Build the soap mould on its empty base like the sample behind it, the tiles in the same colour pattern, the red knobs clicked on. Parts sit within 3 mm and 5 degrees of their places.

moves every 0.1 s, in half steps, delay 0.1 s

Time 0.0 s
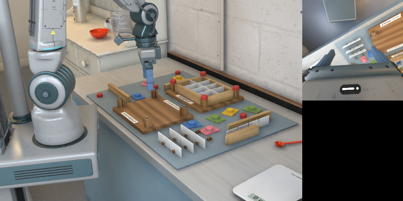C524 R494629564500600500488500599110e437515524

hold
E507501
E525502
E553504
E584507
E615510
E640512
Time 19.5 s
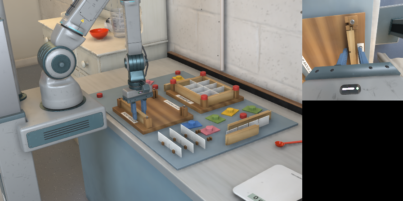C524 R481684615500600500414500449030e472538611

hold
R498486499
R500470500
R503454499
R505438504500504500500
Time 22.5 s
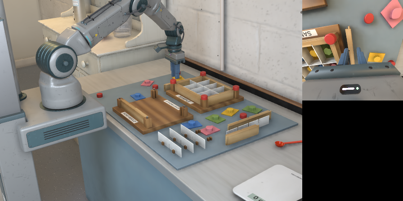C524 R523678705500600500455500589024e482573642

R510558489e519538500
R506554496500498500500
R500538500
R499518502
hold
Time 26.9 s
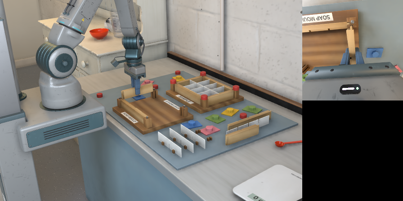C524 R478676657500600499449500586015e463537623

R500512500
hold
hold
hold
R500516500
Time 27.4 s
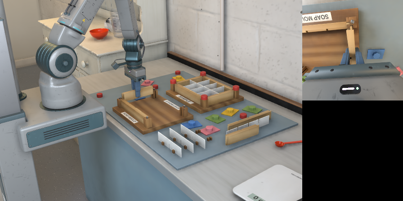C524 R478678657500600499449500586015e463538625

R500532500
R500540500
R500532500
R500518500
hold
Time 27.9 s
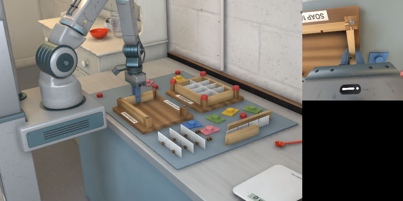C524 R477684657500600499449500586015e466542630

hold
R500504500500500500515
R500502500
hold
hold
hold
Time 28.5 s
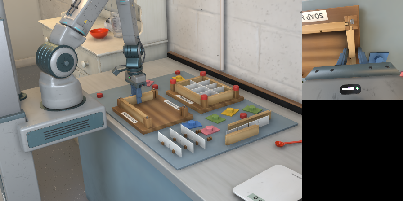C524 R477685657500600499449500586030e465542630

hold
R500478500
R501456498
R506434496
R515430488
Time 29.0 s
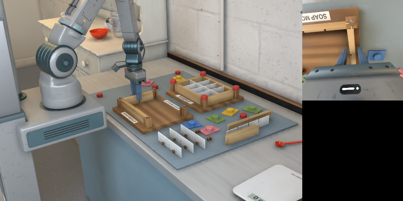C524 R478677657500600500449500586030e463537624

R546444472
R576468452e528490431
R602492438500498500500e548508434
R613504432e556518437
R614508430e557524441
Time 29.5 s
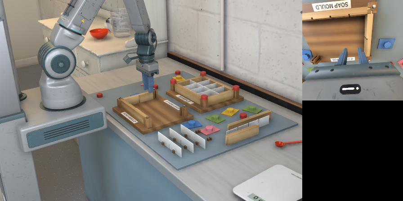C524 R497670645500600500448500586030e470535608

R614510428e555528441
R616510428
R616508428500498500500
R616508430
R614508430
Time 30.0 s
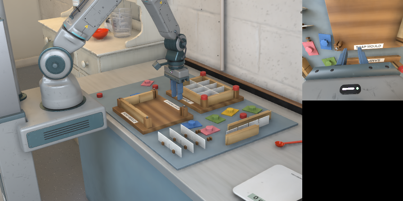C524 R526672627499600500448500585030e483543593

R614510430499498497500
R616510428
R616510428
R616508430
R613508432e543568456
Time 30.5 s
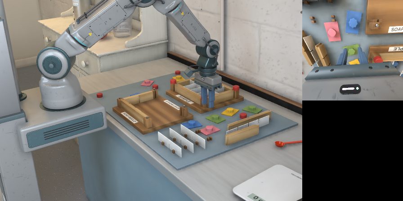C524 R555674608500600499447500585030e495557581

R608508434501498498500
R595508442
R576506452
R554502468
R537502479500500500500
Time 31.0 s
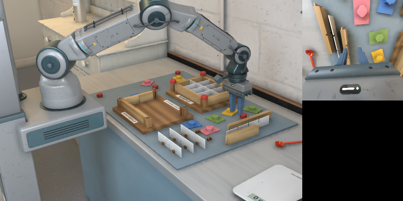C524 R576676595500600500446500584030e503573574

R519500490
hold
hold
hold
hold
R498522493500502500494
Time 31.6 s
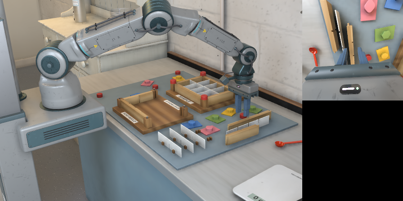C524 R579676593500600500446500584030e504575574

R496542486500504500500
R496558486
R498554495
R498538499
R500518500
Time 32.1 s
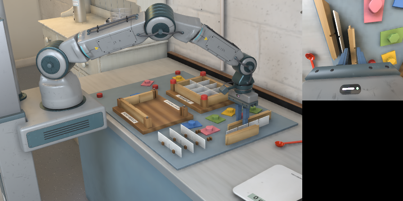C524 R578687591500600500448500585024e506581574

hold
hold
R500498500500500500485
hold
hold
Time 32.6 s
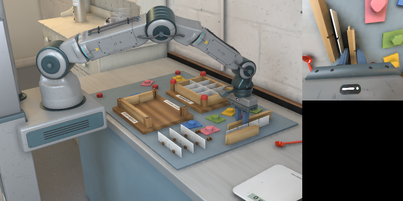C524 R578688591500600500448500585015e506581574

hold
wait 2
R499480502
R499458502
R497434503500498500500
R489428507500492500500
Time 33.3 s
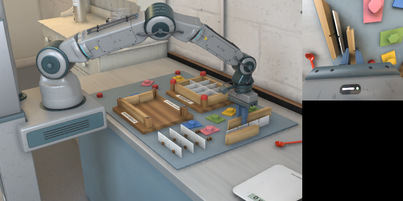C524 R578681591500600500447500585015e504577574

R464434523500474500500
R436450543500456500500
R416466559500440500500e463430496
R407478565500434500500
R402484567500430500500
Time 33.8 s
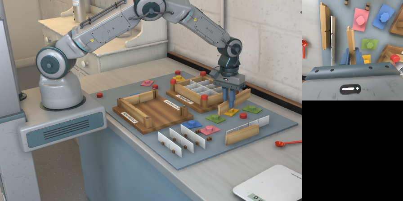C524 R562669602500600500419500558015e496560573

R400486569500430500500
R399484571499428502500
R400484567499428502500
R402484567499430502500
R402486567500430500500e475470510
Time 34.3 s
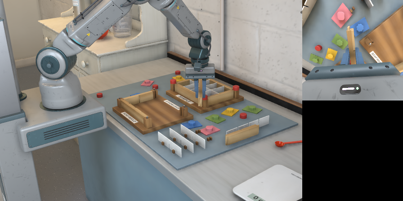C524 R538665620500600500400500499015e488548577

R404488568500432500500
R409494561500436500500
R427516551501448503500
R449538535501464503500
R475546517501482503500
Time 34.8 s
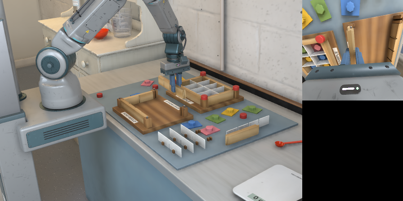C524 R518667634500600500412500452015e486545582

R491534507500492500500
R497518501
hold
R501500498
hold
R500500500
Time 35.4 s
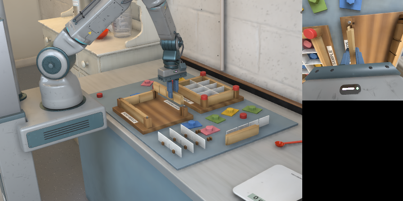C524 R516672635500600500414500449015e488547584

R498500499
R494502498500502500500
R495504496
R497506497
R500508500
R500510500
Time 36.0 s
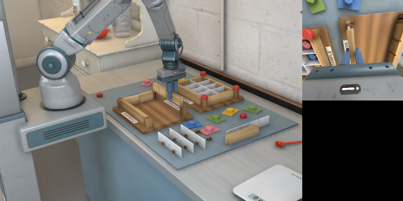C524 R516673634500600500414500449015e488547584

R500514500
R500516500
R500514500
R500508500
hold
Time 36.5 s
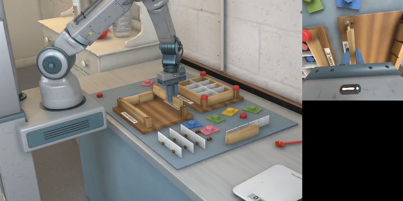C524 R516677634500600500414500449015e489549585

hold
hold
R500516500
R500532500
R500538500
R500532500
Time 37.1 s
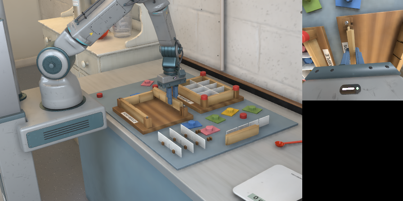C524 R516681634500600500414500449015e491552587

R500518500
hold
hold
R500504500500500500515
R500502500
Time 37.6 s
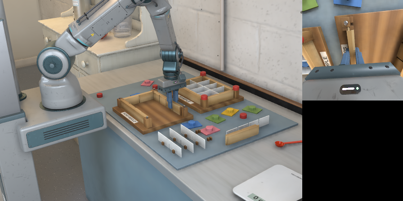C524 R516683634500600500414500449016e492553588

R500500500
hold
hold
hold
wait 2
R500480500
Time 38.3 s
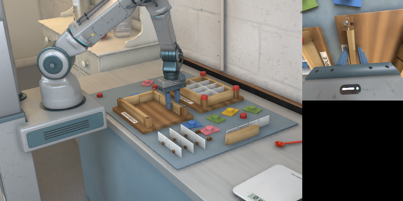C524 R516684634500600500414500449030e492553588

R500460500
R501438496500502500500
R508432490500508500500e472466465
R531444466500524500500
R555466441500542500500
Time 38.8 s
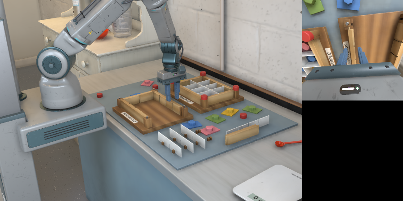C524 R517671633500600500412500453030e486546582

R575492420502556501500
R584506413502564501500
R586514405500566500500
R588514406498566499500
R588514406498566499500
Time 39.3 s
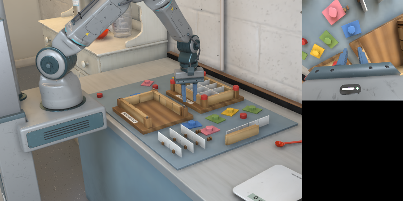C524 R536671612500600500400500502030e488549572

R586514405500568500500
R586514405501568498500e523540466
R586512407501566498500
R585512409500564500500
R581512414500562500500
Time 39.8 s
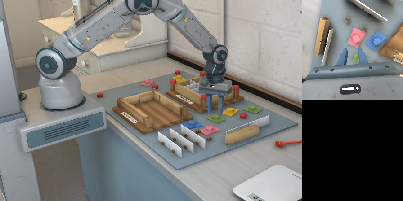C524 R557674588500600500418500557030e494560564

R571512425500554500500
R555508439499544497500
R539506456499530497500
R526502473498520499500
R514502486500510500500
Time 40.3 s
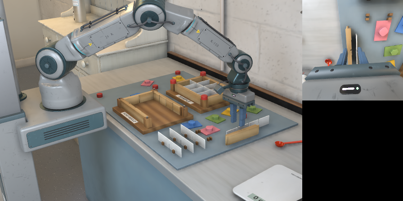C524 R572676572500600500446500584030e499569562

hold
hold
hold
hold
R499522502
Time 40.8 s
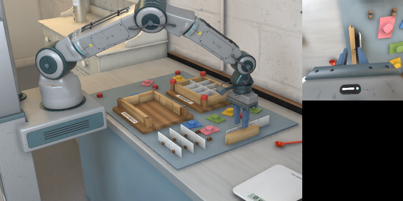C524 R573677571500600500449500586030e499570562

R499542502
R499556502
R500550500
R498534499
R500516500
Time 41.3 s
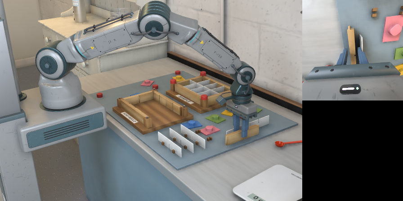C524 R573688571500600500449500586030e502576562

hold
hold
R500500500500500500479
hold
hold
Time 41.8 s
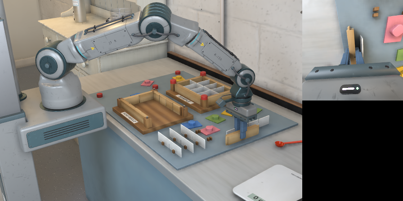C524 R573688571500600500449500586015e502577562

hold
hold
hold
R500480500
R497458501
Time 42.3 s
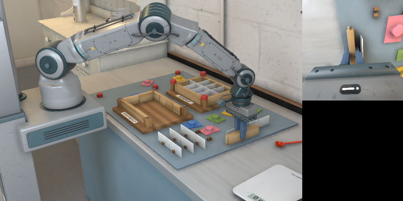C524 R573687571500600500449500586015e502576562

R489438507e480454495
R471436515e473442497
R439448534e462424506
R406466550
R386478560
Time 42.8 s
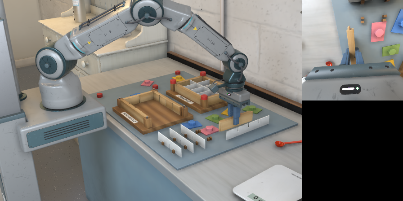C524 R562674577501600500449500586015e494560564

R383482561
R383484563
R383484563
R383484563
R385484561
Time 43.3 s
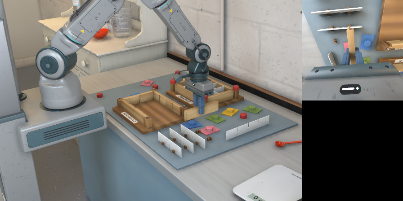C524 R532670593501600500449500586015e481541573

R387484562
R392486560499502502500
R406498550
R427512538
R457524521
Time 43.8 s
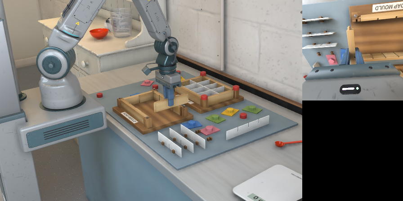C524 R508668607500600499449501586015e471532585

R481526510
R497518503
R499508502
hold
R500500500
hold
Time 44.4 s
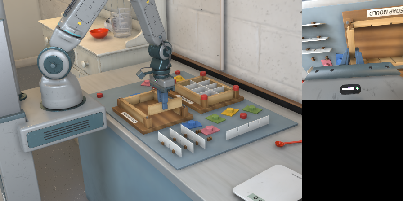C524 R505672608500600499449500586015e473534588

R503502499
R500506500
R500510500
R500512500
R500514500
R500516500
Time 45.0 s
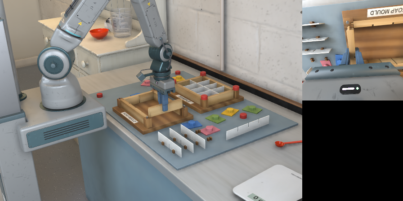C524 R505675608500600499449500586015e475535589

R500514500
R500508500
hold
hold
hold
R500516500
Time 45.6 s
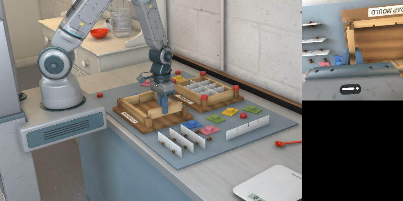C524 R505677608500600499449500586015e476536590

R500532500
R500540500
R500532500
R500518500
hold
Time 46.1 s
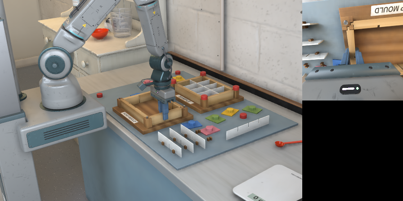C524 R505683608500600499449500586015e481541593

hold
R500504500500500500515
R500502500
hold
hold
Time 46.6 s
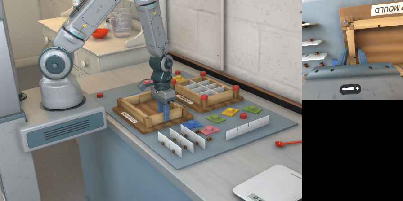C524 R505684608500600500449500586030e481541593

hold
hold
R500498500
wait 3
R500480500e489488483
R501460498e476474472
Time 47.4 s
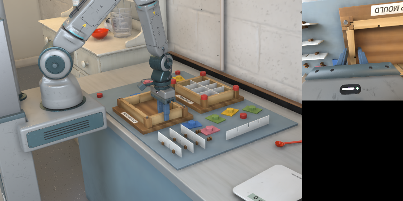C524 R505682608500600500449500586030e480540592

R505438498e460460463
R515432495
R546446484
R580470471500498500491
R609496462
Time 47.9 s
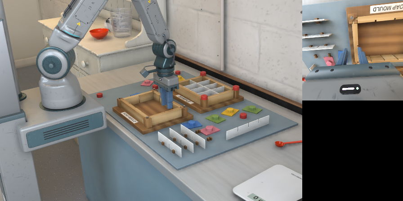C524 R514669605500600499449501586021e474535582

R621510458500498500500
R623516456
R623516456500498500500
R623516456
R623516456501498498500
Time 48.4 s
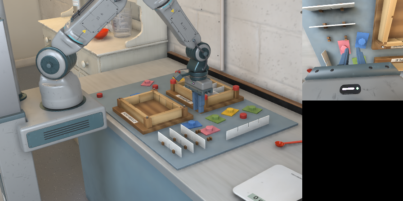C524 R544672594499600500448500585021e488549573

R621516458501498498500
R616514460501498498500
R601512466
R582510472499498497500e534566489
R558508480
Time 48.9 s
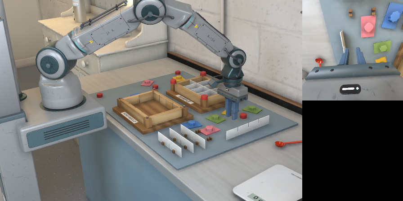C524 R571676584499600500446500584021e500568568

R539504486
R521502495
hold
hold
hold
R494518494
